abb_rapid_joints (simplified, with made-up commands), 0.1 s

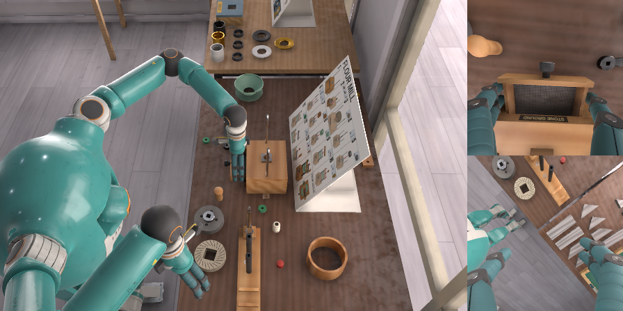R joints 150 87 -101 115 125 -95 92, 387 -245 348, 1 1 -100, 81 -59 0, 107, tips 0 -63 145, 12 62 147, -12 62 146. L joints 87 74 -70 103 -92 80 139, 500 280 74, 2 0 -100, 1 100 0, 126, tips 0 73 146, 12 -72 147, -12 -72 147. Torso joints 430. Base. Camera 545 -593 1221, -4 62 -79, 100 3 -3
T_ROB_R: MoveAbsJ [150.4,87.2,-100.8,114.9,124.7,-95.2,92.1], v10, fine, tool0;
T_ROB_R: g_MoveTo 107.4;
T_ROB_R: Set_thumb [0.0,-62.8,145.0];
T_ROB_R: Set_index [11.5,61.9,147.0];
T_ROB_R: Set_middle [-11.5,61.5,146.3];
T_ROB_L: MoveAbsJ [86.8,74.4,-70.3,103.3,-91.8,80.1,138.6], v10, fine, tool0;
T_ROB_L: g_MoveTo 126.1;
T_ROB_L: Set_thumb [0.0,72.8,145.9];
T_ROB_L: Set_index [11.5,-71.5,146.7];
T_ROB_L: Set_middle [-11.5,-72.2,146.7];
Set_torso [430.5];
Set_base [0.0,0.0,0.0];

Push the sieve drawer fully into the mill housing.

T_ROB_R: g_MoveTo 107.5;
T_ROB_R: Set_index [11.5,62.2,146.9];
T_ROB_R: Set_middle [-11.5,61.6,146.2];
T_ROB_L: MoveAbsJ [87.6,75.0,-69.8,104.0,-91.0,81.1,138.8], v40, fine, tool0;
T_ROB_L: Set_thumb [0.0,71.8,146.0];
T_ROB_L: Set_index [11.5,-71.0,146.8];
T_ROB_L: Set_middle [-11.5,-72.3,146.8];
